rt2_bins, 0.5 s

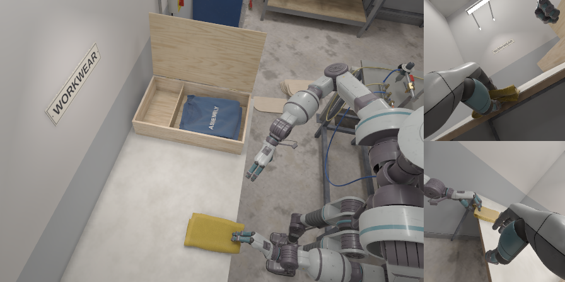R 432 -106 975, 13 28 -95, 40 86 31, 64, tips 21 16 153, 30 100 155, 5 101 155. L 453 198 873, 87 -1 -50, -50 0 -87, 8, tips 22 -39 154, 30 -67 155, 6 -68 156. Base. Camera 569 529 2146, 9 -54 -84, -96 -26 6

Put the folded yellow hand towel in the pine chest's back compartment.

0 128 128 128 128 128 128 118 128 128 128 128 128 128 128 128 128 128 128 136 128 130 126 254 129 122 124 128 133 125 128 130 127 128 128 128
